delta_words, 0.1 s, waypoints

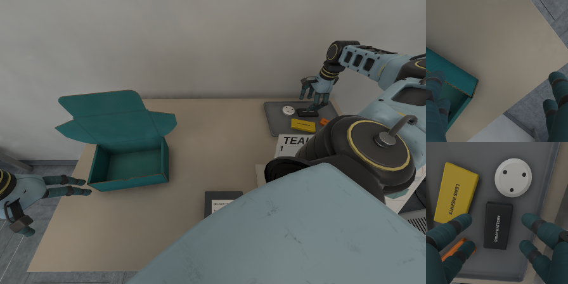R 418 527 541, -1 100 0, -14 0 99, 54, tips 19 -35 131, 19 35 131, -19 35 131, -19 -35 131. L -389 438 94, 0 100 -1, -72 0 -70, 112, tips 19 66 131, 19 -66 131, -19 -66 131, -19 66 131. Base. Head -40 57. Camera 608, 0 84 54, 100 0 0

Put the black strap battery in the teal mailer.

R right 20 down 7 away 4 cw 5 open 1t500500499i500500500m500500500r500500500 L left 1 up 1 tipaway 0t500500500i500500499m500500499r500500500 B500500500 E501500
